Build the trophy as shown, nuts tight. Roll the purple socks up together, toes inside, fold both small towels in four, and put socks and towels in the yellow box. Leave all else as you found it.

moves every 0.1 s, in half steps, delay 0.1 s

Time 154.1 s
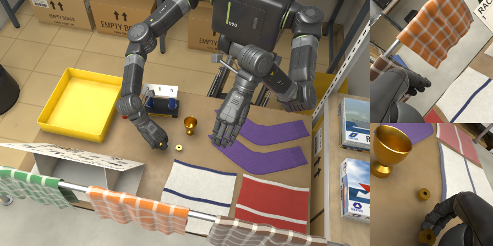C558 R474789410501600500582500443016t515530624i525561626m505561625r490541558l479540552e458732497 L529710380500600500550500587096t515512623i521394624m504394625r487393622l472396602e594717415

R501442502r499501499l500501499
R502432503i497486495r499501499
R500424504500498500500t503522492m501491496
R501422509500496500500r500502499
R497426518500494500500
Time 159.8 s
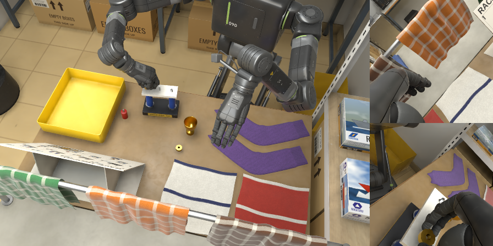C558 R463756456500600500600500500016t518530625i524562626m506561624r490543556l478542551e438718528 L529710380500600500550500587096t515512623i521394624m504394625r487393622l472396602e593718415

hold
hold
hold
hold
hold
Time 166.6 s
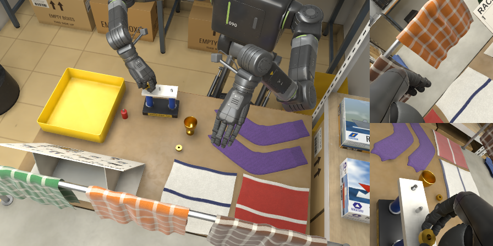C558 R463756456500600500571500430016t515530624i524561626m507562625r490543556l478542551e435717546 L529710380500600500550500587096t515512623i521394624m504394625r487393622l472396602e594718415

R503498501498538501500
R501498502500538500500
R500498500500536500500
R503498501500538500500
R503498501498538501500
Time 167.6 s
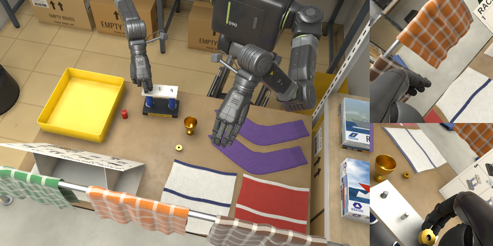C558 R463756456500600500514499401016t515530624i524561626m507561625r490543556l478542551e435715554 L529710380500600500550500587096t515512623i521394624m504394625r487393622l472396602e593717415

R502496499501522502500
R502496499501514502500
hold
hold
hold
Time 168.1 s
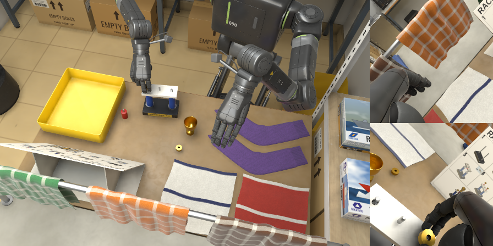C558 R463756456500600500500500400016t515530624i524561626m507561625r490543556l478542551e435714554 L529710380500600500550500587096t515512623i521394624m504394625r487393622l472396602e594717415

R501496502500506500500
R501496502500514500500
R501498502500524500500
R501498502500532500500
R501498502500538500500
R501498502501538502500
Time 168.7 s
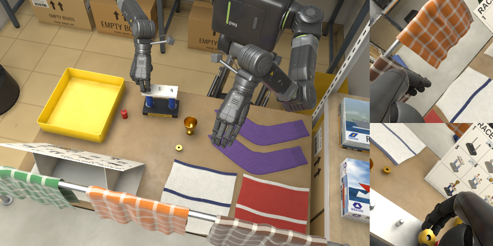C558 R463756456501600499485500401016t515530624i524561626m507561625r490543556l478542551e435714553 L529710380500600500550500587096t515512623i521394624m504394625r487393622l472396602e594717415

R503498501501538502500
R503498501501538502500
R501498502500538500500
R501498502500538500500
R501498502500538500500e503496463
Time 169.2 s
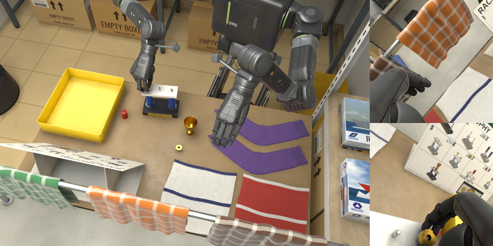C558 R463756456500600499454499411016t514530624i524561626m507561625r490543556l478542551e435716547 L529710380500600500550500587096t515512623i521394624m504394625r487393622l472396602e594717415

R503498501501538502500
R503498501501536502500
R501500502502536499500t504523492
R501500502502538499500
R501500502500538500500
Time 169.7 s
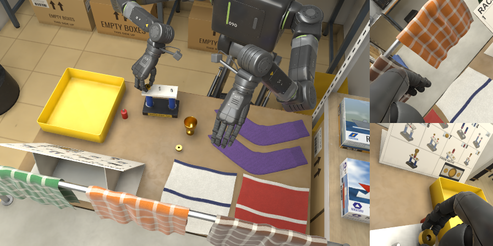C558 R463757456500600499428500431016t514530624i524561626m507561625r490543556l478542551e435716539 L529710380500600500550500587096t515512623i521394624m504394625r487393622l472396602e593718415

R503500501501538502500
R503500501500538500500
R503500501500538500500e510494459
R503500501500538500500e508480463
R503500501502536499500e510472462
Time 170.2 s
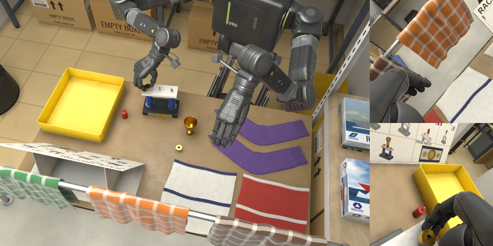C558 R463757456500600499409500458016t515530624i524561626m507561625r490543556l478542551e437717529 L529710380500600500550500587096t515512623i521394624m504394625r487393622l472396602e593718415

R503500501502536499500e509474464
R503500501500538500500e510478466
R501500502500536500500
R503500501500530500500e510486473
R503502501502522499500e507482480
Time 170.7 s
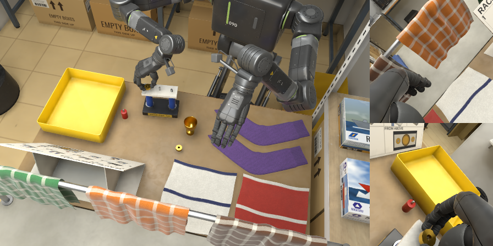C558 R463757456500600499401500489016t514530624i524561626m507561625r490543556l478542551e439711521 L529710380500600500550500587096t515512623i521394624m504394625r487393622l472396602e594717415

R503500501502512499500
hold
R501500502500500500500
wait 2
Rt503512497i498492498m500496499
Rt499500500i500499500m500499500
Rt500499500i500501500m500501500
R503502501t500499500i500501500m500502500
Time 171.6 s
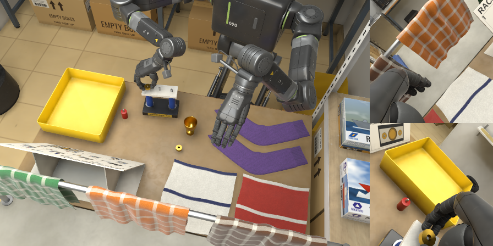C558 R463757456500600500400500500019t514528625i524562626m507562625r490543556l478542551e440709518 L529710380500600500550500587096t515512623i521394624m504394625r487393622l472396602e593718415

Rt500499500i500502500m500503500
R503498501500500500500t500498500i500502500m500503500
Rt500495500i499508499m500506500r500498504l500499503
Rt501496500i499506499
Rt501499499m500503500r500498507l501498506
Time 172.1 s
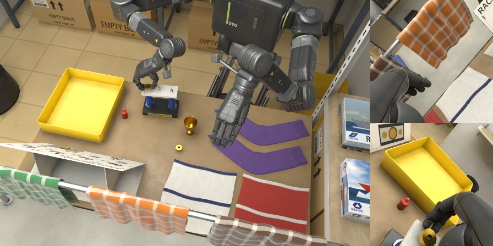C558 R463757456500600500400500500029t514524625i524568626m507568625r490542558l478541552e440709518 L529710380500600500550500587096t515512623i521394624m504394625r487393622l472396602e593718415

Rt501501500r500500504l501499504
R503498501500492500500i500499500r500500504l500500502e499490503
R503496501500478500500l500500502e493482516
R501494502500460500500r500500502
R499494503500440500500
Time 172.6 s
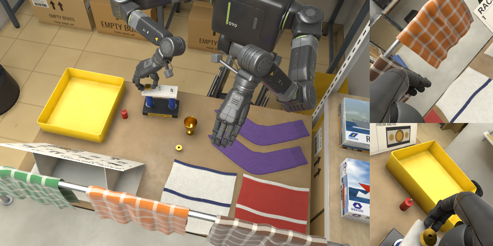C558 R463757456500600500401500490030t515524625i523569625m507569625r490541564l478539557e440707519 L529710380500600500550500587096t515512623i521394624m504394625r487393622l472396602e593718415

R501496502500430500500r500499501l501500501
R502498503500426500500r500499501l501500501e480494572
R501498502500424500500
R501496502497424499500l500500501
R501496502497424499500
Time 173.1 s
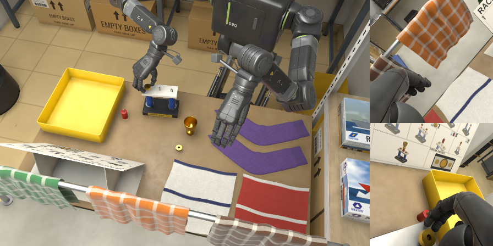C558 R463757456500600501424500434030t515524625i523569625m507569625r490540566l479539559e435706535 L529710380500600500550500587096t515512623i521394624m504394625r487393622l472396602e593718415

R501498502499424498500
R503498501500424500500e498498559
R503498501500426500500
R503498501499426498500
R501500502499424498500
